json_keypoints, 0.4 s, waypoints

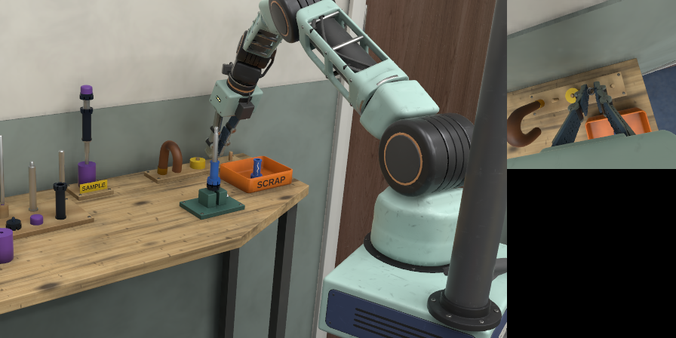R 655 -435 51, 40 -15 -91, -36 -93 0, 15. Camera -251 1000 624, 46 -82 -34, -86 -51 7
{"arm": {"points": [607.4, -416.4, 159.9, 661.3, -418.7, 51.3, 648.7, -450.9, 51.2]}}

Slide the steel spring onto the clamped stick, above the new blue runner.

{"arm": {"points": [607.4, -416.5, 179.9, 660.1, -421.5, 71.3, 649.7, -448.2, 71.2]}}
